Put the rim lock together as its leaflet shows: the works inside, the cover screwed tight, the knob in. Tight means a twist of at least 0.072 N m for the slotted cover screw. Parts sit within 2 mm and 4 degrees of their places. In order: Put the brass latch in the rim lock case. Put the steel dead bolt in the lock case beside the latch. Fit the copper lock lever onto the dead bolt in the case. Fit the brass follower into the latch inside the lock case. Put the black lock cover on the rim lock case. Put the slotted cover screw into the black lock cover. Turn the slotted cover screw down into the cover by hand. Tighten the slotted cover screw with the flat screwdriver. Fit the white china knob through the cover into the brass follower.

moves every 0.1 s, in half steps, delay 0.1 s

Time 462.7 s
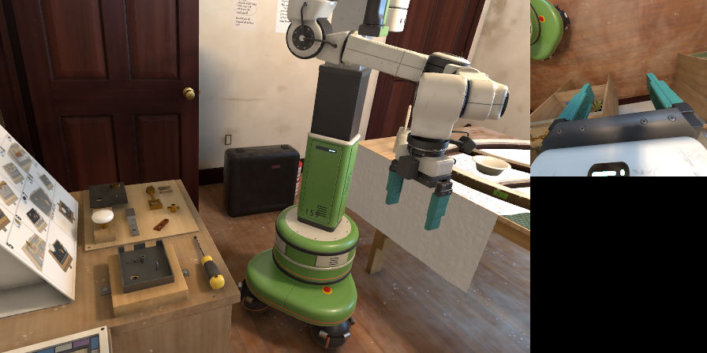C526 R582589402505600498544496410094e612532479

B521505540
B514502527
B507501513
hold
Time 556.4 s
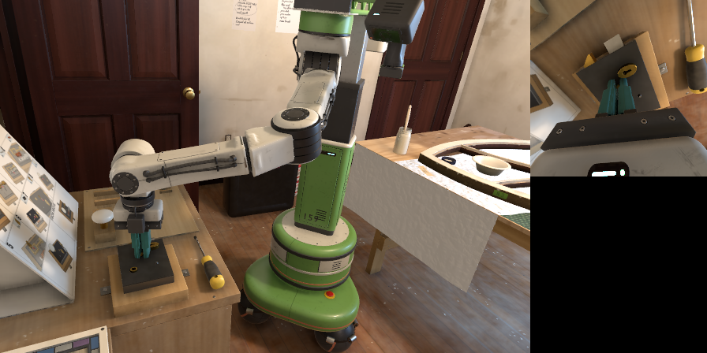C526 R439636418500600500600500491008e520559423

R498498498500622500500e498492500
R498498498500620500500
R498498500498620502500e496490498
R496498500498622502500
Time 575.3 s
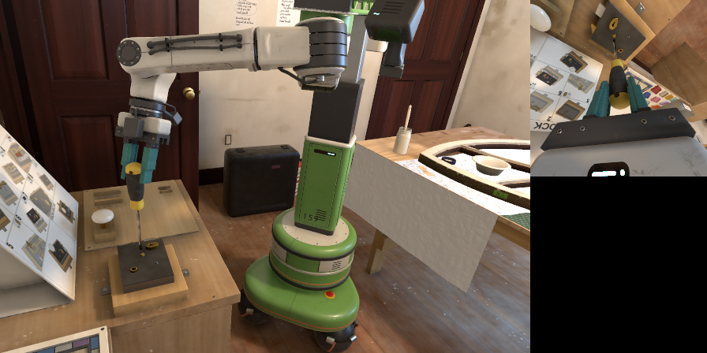C526 R439589417489593465596500470032e525517423

hold
R506508502498500502500
R512516504498498506500
R514516504500498506500
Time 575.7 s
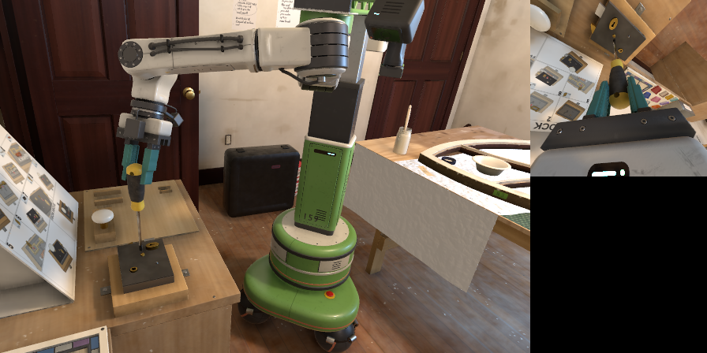C526 R440591418488593464596501471032e527518423

R510510502502500504500
R504506502
R502506500500500502500e504498500
hold
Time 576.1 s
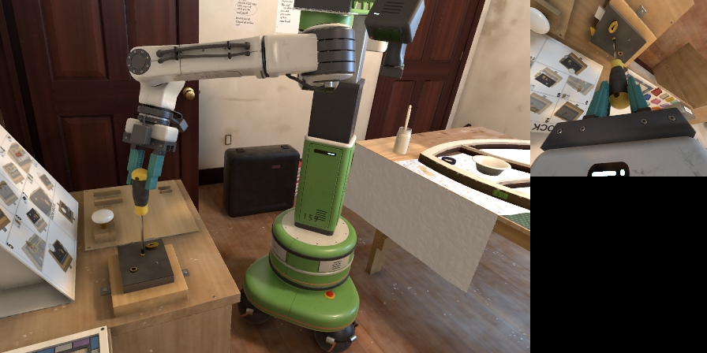C526 R442592418486593465596504471032e529519422

hold
hold
R500502500500510500500
R500502500500522500500
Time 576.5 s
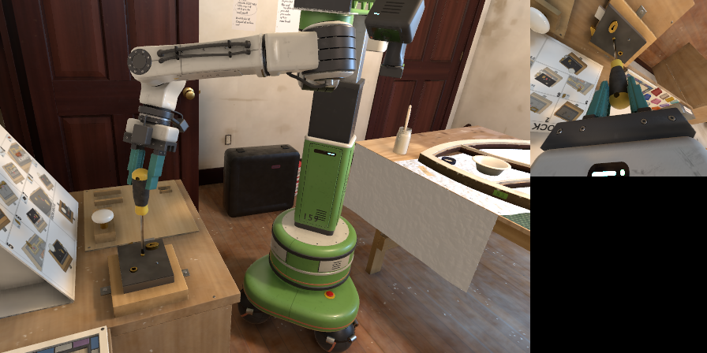C526 R442592418485592465595504469032e529519422

R500504498500532500500
R498504500500536500500
R492504502498536496500e512506498
R488502506496534492500e492496502
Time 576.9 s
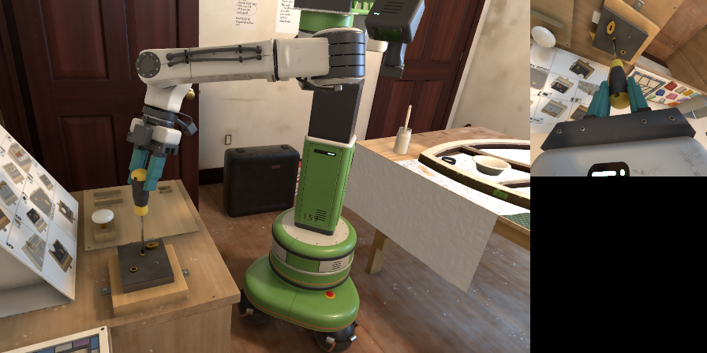C526 R442592418478592469586503450032e533520422

R490500504498522494500
R496500502
R500500500500502500500
hold
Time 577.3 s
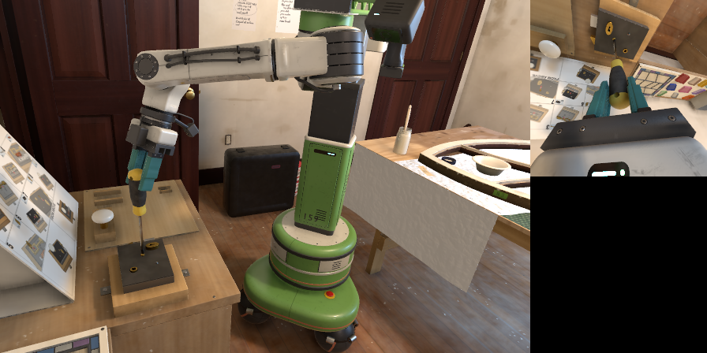C526 R440593418478593470579500439032e532520422

hold
R500502500500508500500
R500502500500518500500
R500504500500522500500
R500504500500522500500
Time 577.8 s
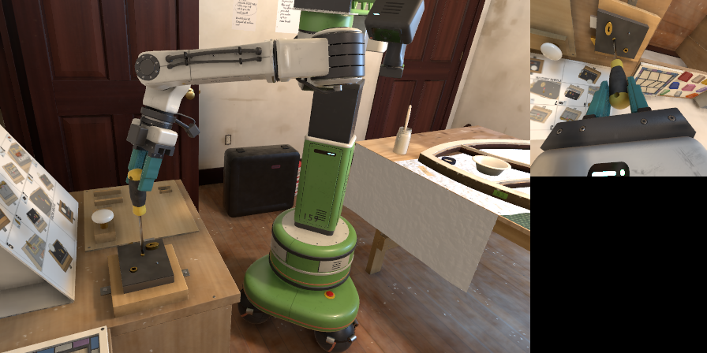C526 R440593418475593472574500433032e534521421

R500504500500522500500
R500504500500522500500
R500504500500518500500
R500504500500512500500
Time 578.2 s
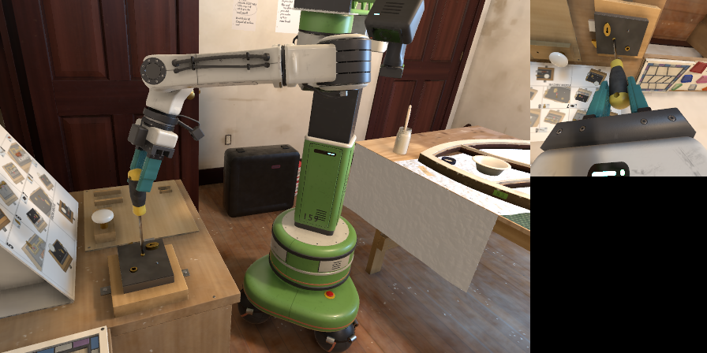C526 R440593418472593475565499424032e537523421

R500504500500510500500
R500500500500500500500
hold
hold
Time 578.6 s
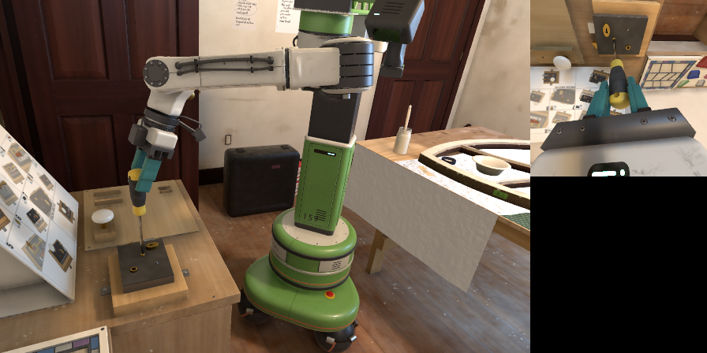C526 R440593418471593476562499421032e537523421

hold
hold
R500496500500498500500
R500492500502492498500
R494482500508482492500
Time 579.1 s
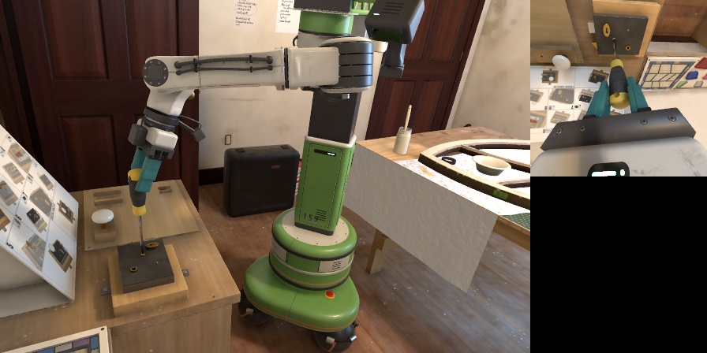C526 R440592418471593476562499422032e537523421

R490474498516474484500
R488480496520472480500
R492494494522474480500
R496508492524474482500
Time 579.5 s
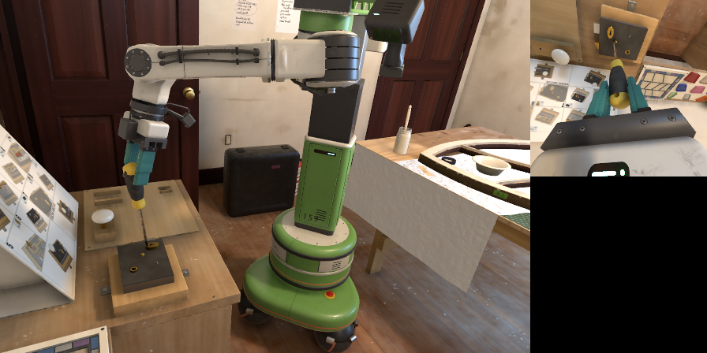C526 R438589418484597482574499433032e529522422

R500512490524474484500e460518502
R504516486524474484500e466522502
R506518484524476486500e470524502
R510522482526476488500
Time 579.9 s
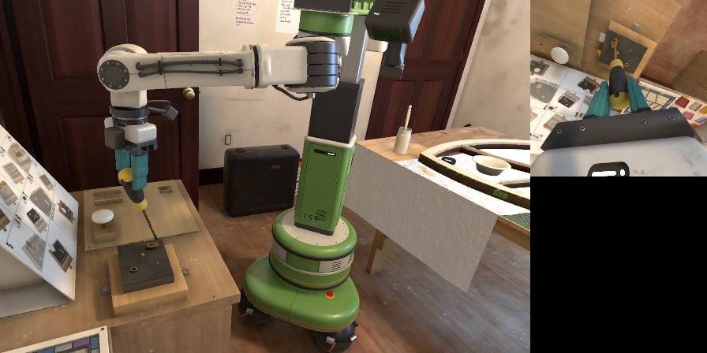C526 R438592415501600500587499450032e519527422

R514522482526474488500
R518526482528474488500
R520528482528476490500
R524530484528476492500
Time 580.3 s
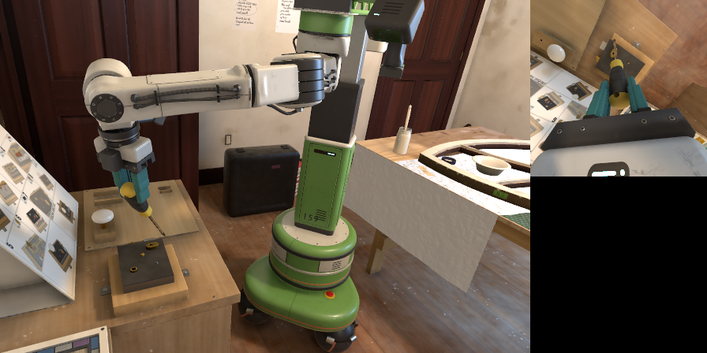C526 R441597411508598520594500466032e516536422

R528532486528476494500
R534534486528474494500
R536536488528474494500
R538538492530476496500
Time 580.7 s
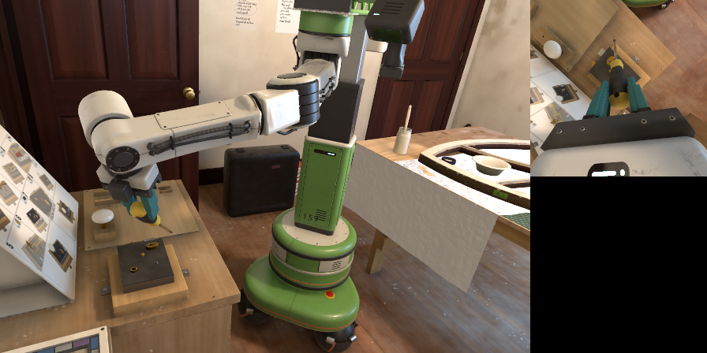C526 R447604408507591541599500484032e517546422

R542540496530476498500
R546542498530474500500
R548544502530474502500e540550500
R550546506530476502500
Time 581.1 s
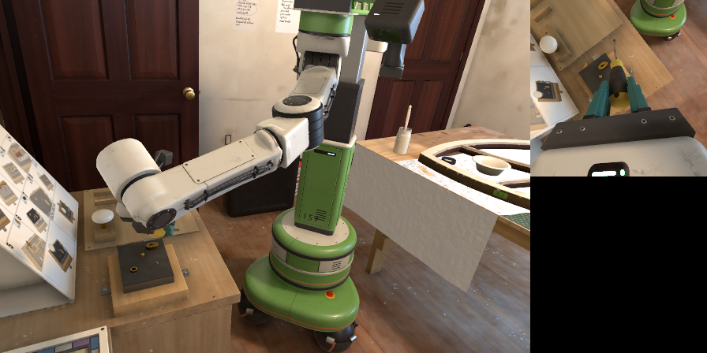C526 R456612407499580561600500502032e523557422

R552548510530476504500
R552550516530476504500
R554552520530474506500
R554558526528476508500
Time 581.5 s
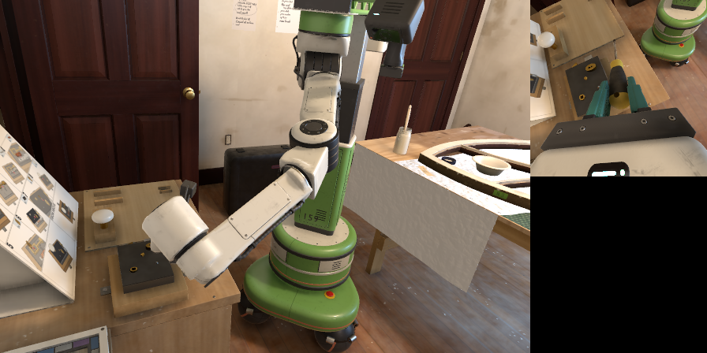C526 R467623409485565575598500520032e534570424

R554562530528476510500
R550568530528476510500
R544572528526478510500e536566534
R528560518516486506500
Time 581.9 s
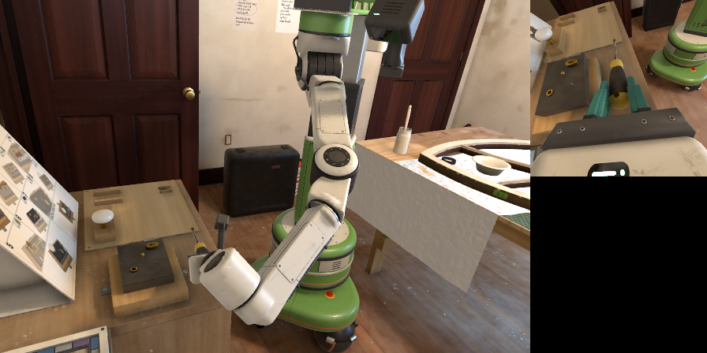C526 R478637414467547582593500537032e545585430

R512540506506494502500
R500524500
R498516500
R500508500
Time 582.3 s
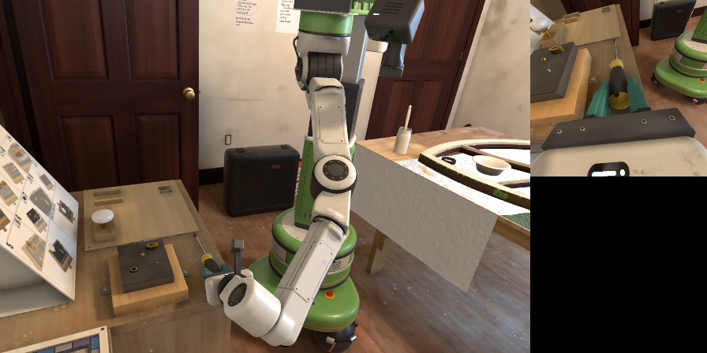C526 R480645416463542583591500541032e543588432

hold
hold
R500500502500500500532
hold
hold
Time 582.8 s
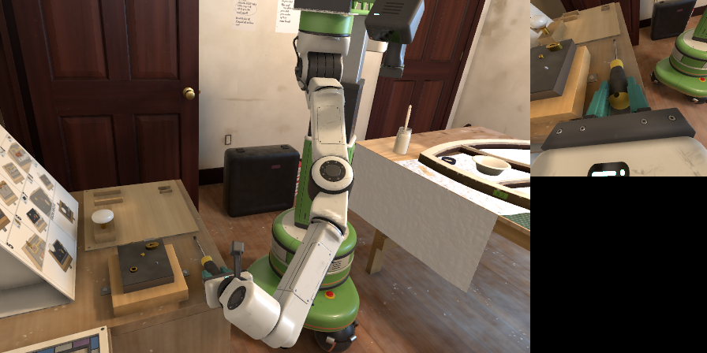C526 R481646416462542583591500542032e543589432

hold
hold
hold
hold
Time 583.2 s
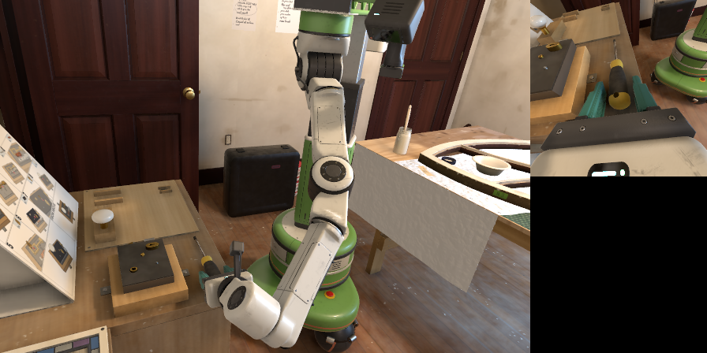C526 R480646416462542583591500541053e543589433

hold
R500496500
R500484500
R496468500
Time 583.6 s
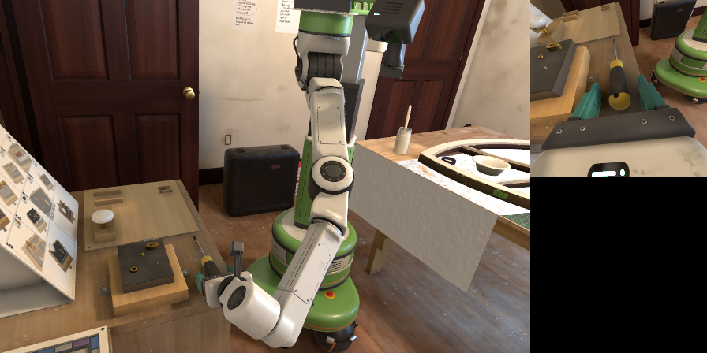C526 R480645416462542583591500541064e543589433

R476442510498492498500
R448422522496484498500e564480498
R418428535496478498500e548488502
R396448545496474498500e522502504
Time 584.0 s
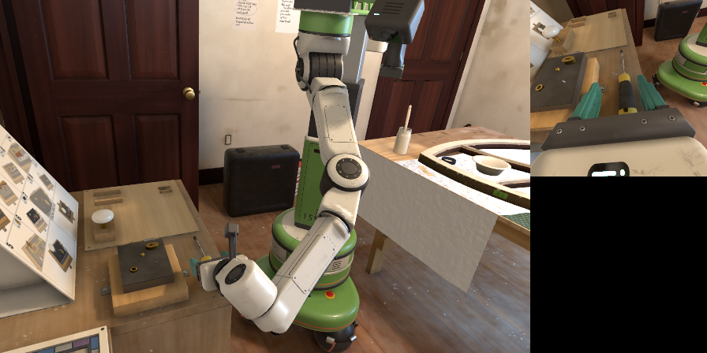C526 R475635418459544580589500546064e552586432

R384464551496472496500e504512508
R382470551496470496500e496512506
R380474551496468496500e486510504
R380476551494466496500e478506500
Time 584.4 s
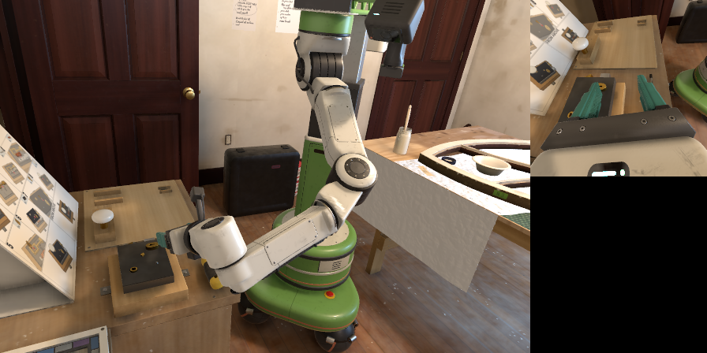C526 R450625429444548567577499564064e553587432

R378476551494466496500e468496494
R378476551496466496500e456486486
R378478551496468496500
R382482551496470496500
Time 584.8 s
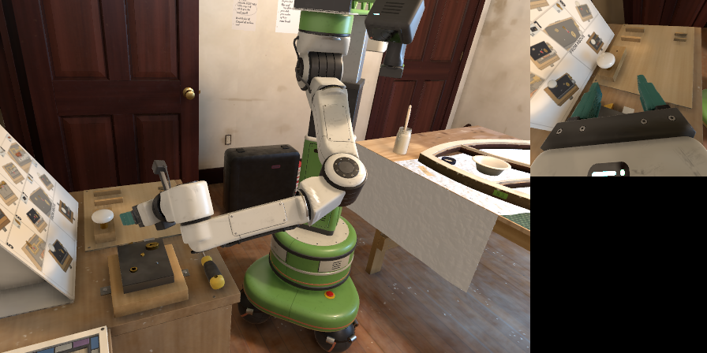C526 R428621439433552553562499579064e547585431

R392496547496474496500
R408514541498480496500e424478493
R436532524498486498500e444492500
R466540512498490498500
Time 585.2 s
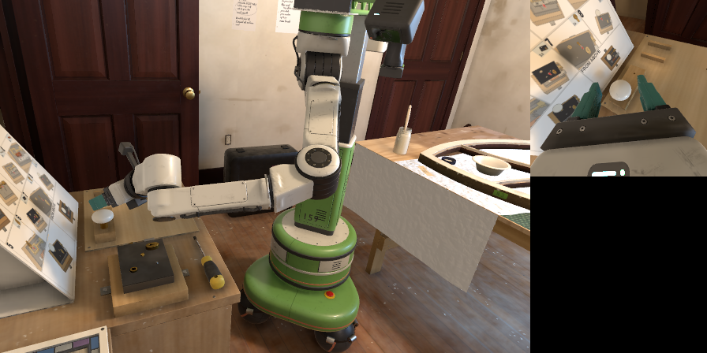C526 R406620449427555539547499588064e532580428

R488528504
R496512502500498500500
hold
hold
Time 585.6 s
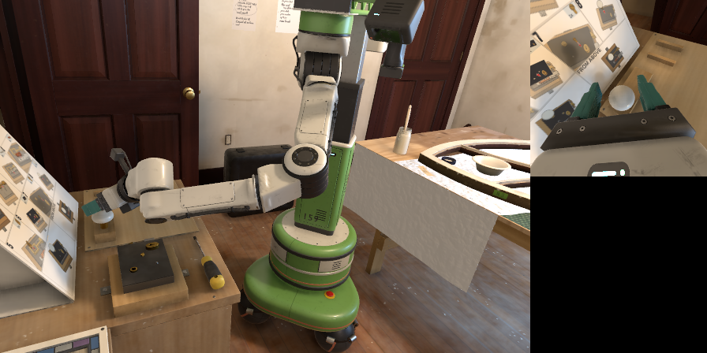C526 R402625451425556536543500590064e528581429

hold
R498518504
R498536508
R498542508
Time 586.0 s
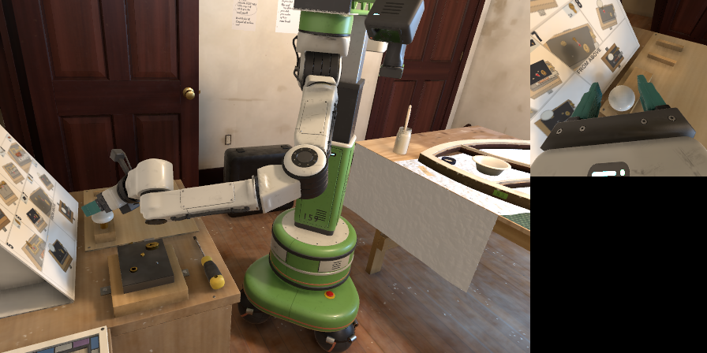C526 R402626451425556536543500590064e527582430

R498532504500498500500
R498524502
R500516500
R502508500
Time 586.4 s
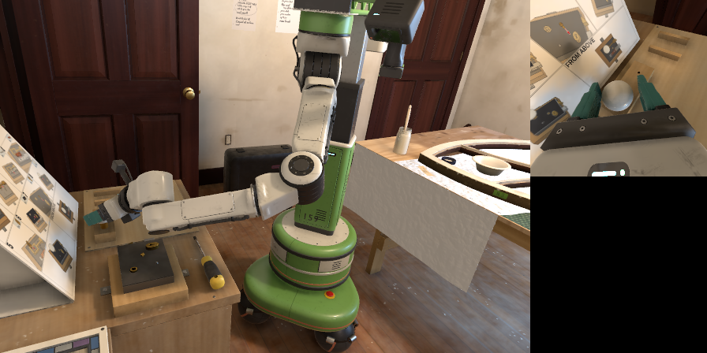C526 R401634452425556535542500591064e527588433

hold
R500500500
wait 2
R500498500500500500460
R500498500500500500460
R500500500500500500460
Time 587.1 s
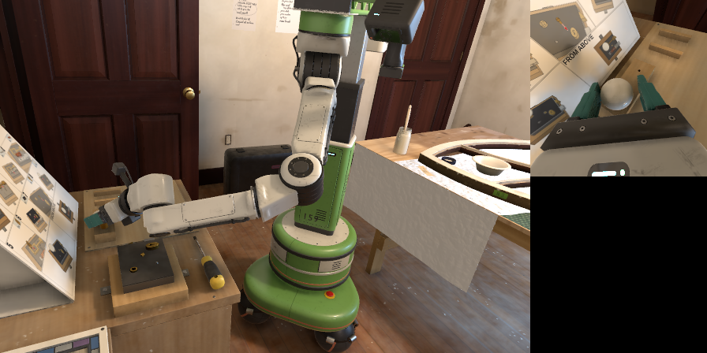C526 R401635452425556535542500591064e527588433

hold
R500500500500500500460
R502500502500500500490
R500500502500500500490
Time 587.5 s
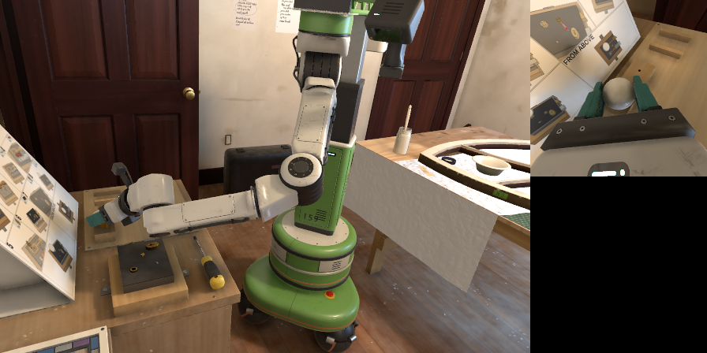C526 R401635452425556535542500591050e527588433

R500500502500500500490
R500482502
R500450502
R514426486e514448470
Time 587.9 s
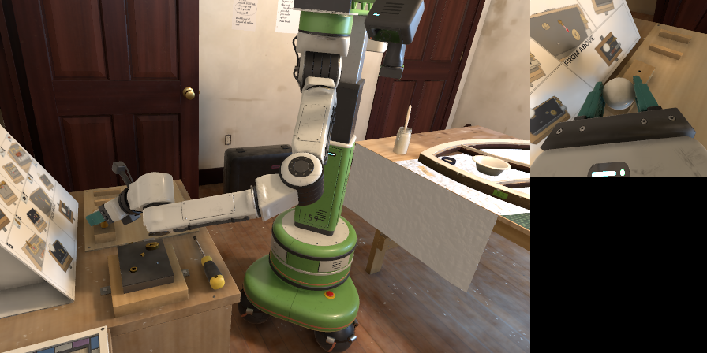C526 R401633452425556535542500591050e527588433

R534424456
R553438430
R565460415
R571476409
